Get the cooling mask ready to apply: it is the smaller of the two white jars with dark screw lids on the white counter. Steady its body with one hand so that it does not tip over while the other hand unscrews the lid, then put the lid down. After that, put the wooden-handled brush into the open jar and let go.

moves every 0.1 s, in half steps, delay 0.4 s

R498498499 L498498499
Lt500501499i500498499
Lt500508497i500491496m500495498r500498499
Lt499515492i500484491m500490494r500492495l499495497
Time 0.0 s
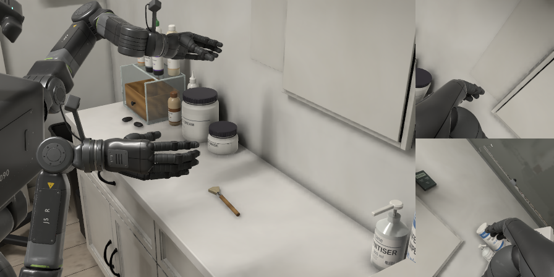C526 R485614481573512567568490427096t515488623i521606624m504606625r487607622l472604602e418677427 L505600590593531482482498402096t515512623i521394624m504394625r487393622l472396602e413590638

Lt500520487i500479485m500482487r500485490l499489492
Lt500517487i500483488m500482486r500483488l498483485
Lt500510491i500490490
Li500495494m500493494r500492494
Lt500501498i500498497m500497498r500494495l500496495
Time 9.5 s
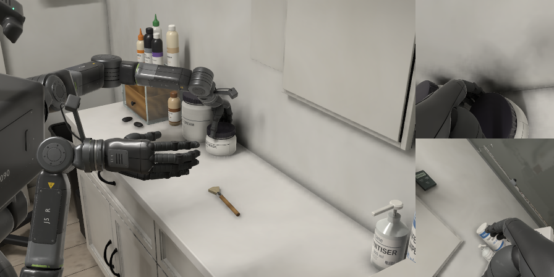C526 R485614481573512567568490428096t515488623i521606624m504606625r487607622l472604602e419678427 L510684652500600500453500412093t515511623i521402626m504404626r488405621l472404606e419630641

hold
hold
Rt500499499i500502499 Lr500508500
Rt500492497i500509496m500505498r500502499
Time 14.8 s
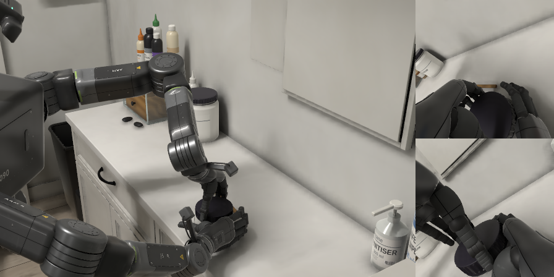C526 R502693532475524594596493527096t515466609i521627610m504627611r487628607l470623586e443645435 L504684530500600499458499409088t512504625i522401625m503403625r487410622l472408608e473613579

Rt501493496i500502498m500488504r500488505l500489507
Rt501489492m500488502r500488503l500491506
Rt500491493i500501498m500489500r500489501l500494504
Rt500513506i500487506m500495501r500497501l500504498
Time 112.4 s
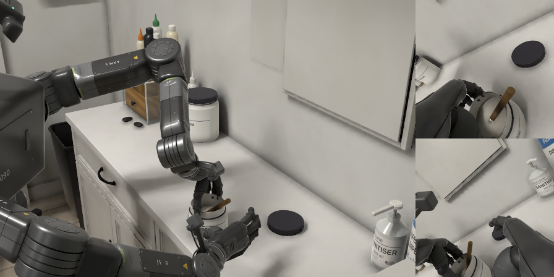C526 R509676504475520595596491527096t515473614i521621615m504621616r487622612l472616593e439632418 L500682533500600500448500415080t516497625i521401625m504402625r487407622l473406608e471601582

L507496609501504498500e451500592
L505494608501506498500e445508591
L505494608500506500500e440524592
L505494608500504500500e434534589
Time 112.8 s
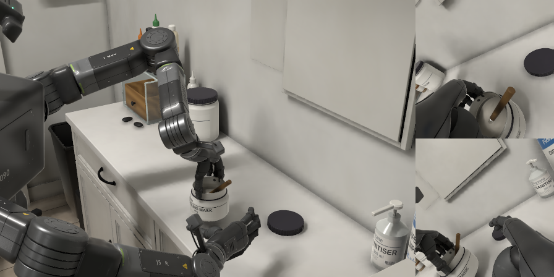C526 R508675504475520595596491527096t515473614i521621615m504621616r487622612l472616593e439632418 L501677549500600500445500416080t516497625i521401625m504402625r487407622l473406608e464599600

L507496609500504500500e432544585
L508494607501506498500e426544572
L507494609501506498500
L506492606501506498500
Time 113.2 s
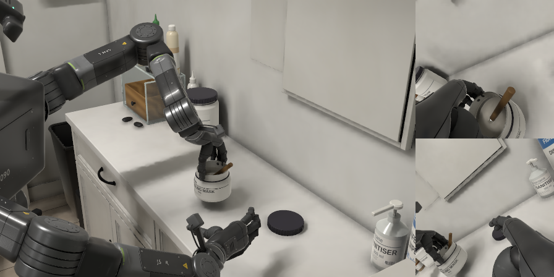C526 R508675504475520595596491527096t515473614i521621615m504621616r487622612l472616593e439632418 L503677572500600499442499418080t516497625i521401625m504402625r487407622l473406608e451603620

L505494608
L505494608503504499500
L505494608501506498500
L506494606501506498500
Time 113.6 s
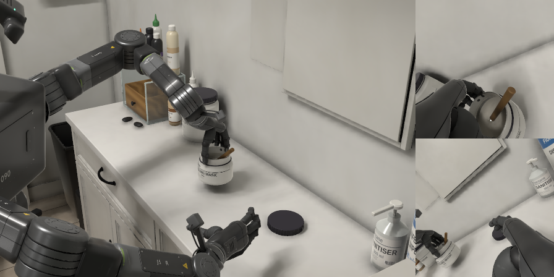C526 R508675504475520595596491527096t515473614i521621615m504621616r487622612l472616593e439632417 L505677595500600499439499421080t516497625i521401625m505402625r487407622l473406608e435612634

L506494606501504498500
L507496597501504498500
L506500589501504498500
L505506579
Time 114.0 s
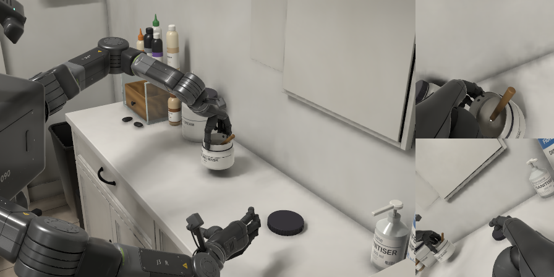C526 R508675504475520595596491527096t515473614i521621615m504621616r487622612l472616593e439632417 L507677618500600499436500423080t516497625i521401625m505402625r487407622l473406608e421619641

L505512571500502500500
L506514558
L503516544501502498500
L501516524
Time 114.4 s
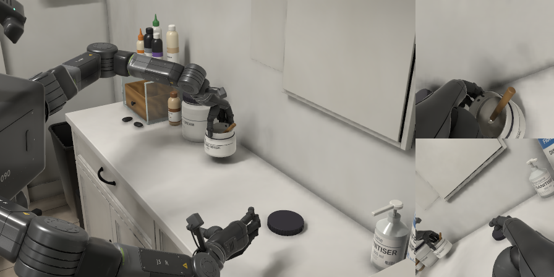C526 R508675504475520595596491527096t515473614i521621615m504621616r487622612l472616593e439632417 L509678639500600500434500425080t516497625i521401625m505402625r487407622l473406608e415622643

L499514509
L498506499
hold
hold
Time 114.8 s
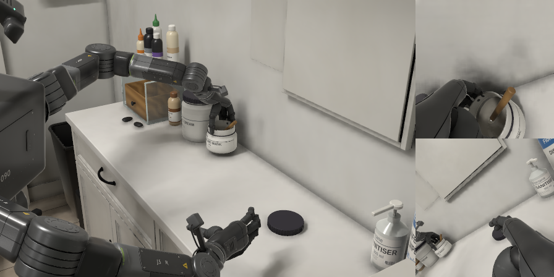C526 R508675504475520595596491527096t515473614i521621615m504621616r487622612l472616593e439632417 L510683651500600499433500426080t516497625i521401625m505402625r487407622l473406608e415622643

hold
L498498499
hold
L497494498
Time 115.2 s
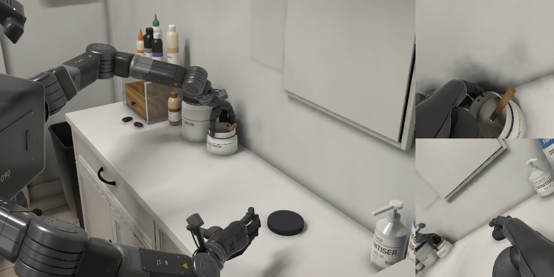C526 R508675504475520595596491527096t515473614i521621615m504621616r487622612l472616593e439632417 L510685651500600500433500426080t516497625i521401625m505402625r487407622l473406608e415622643

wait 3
L498494499
hold
hold
L498496499i499535500m499519499
L498502499t503454491i499530501m499516499
Lt501480500i500512502m500507500
Lt501500500i500499500m501500500
Lt500501500m501499500r500499500l500499500
Lt500501500i500499500m500498500r500497500l500498499
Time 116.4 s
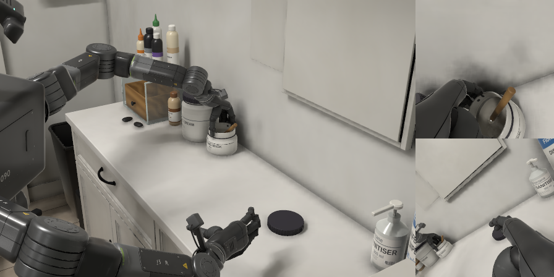C526 R508675504475520595596491527096t515473614i521621615m504621616r487622612l472616593e439632417 L510685651500600500433500426081t515497625i521401625m504402625r487407622l473406608e415622643

Lt500501500i500499500m500498500r500496500l500497499
Lt500504500i500497500m500496500r500494500l500495498
Lt500512498i500495499m500494500r500490500l500492496
Ll500492496
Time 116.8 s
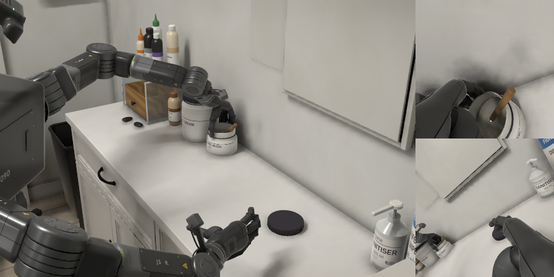C526 R508675504475520595596491527096t515473614i521621615m504621616r487622612l472616593e439632418 L510685651500600500433500426086t515500625i521398625m504400625r487406622l473406607e415622643

Lt500507499m500498500r500494499l499493496
Li500501500
Ll499498499
hold
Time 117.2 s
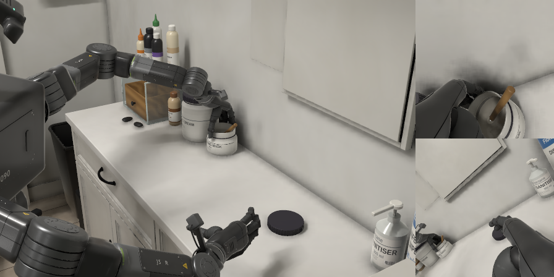C526 R508675504475520595596491527096t515473614i521621615m504621616r487622612l472616593e439632417 L510686651500600500433500426096t515510623i521393624m504395625r487396622l473400605e415622643

hold
hold
Li500501501
hold
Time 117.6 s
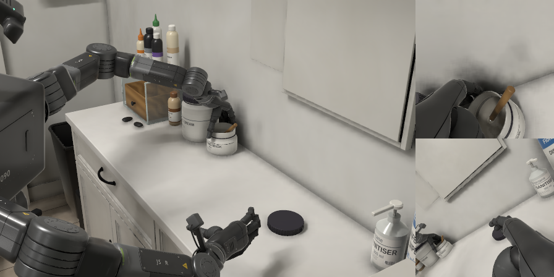C526 R508675504475520595596491527096t515473614i521621615m504621616r487622612l472616593e439632417 L510686651500600500433500426096t515512623i521394624m504394625r487394621l472396603e415622643

hold
hold
hold
hold
hold
